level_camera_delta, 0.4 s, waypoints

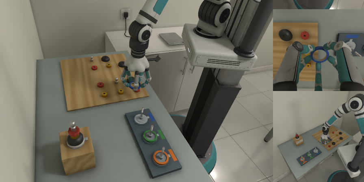R 39 560 730, 0 100 1, -55 1 -83, 51, tips 0 -30 146, 33 -10 146, 22 29 146, -20 27 146, -28 -9 146. Base. Camera 668, 5 64 77, 100 -8 0

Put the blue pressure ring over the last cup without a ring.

R533498373499500500485t500507497i488504496m492490495r507492496l512504495 B500500500
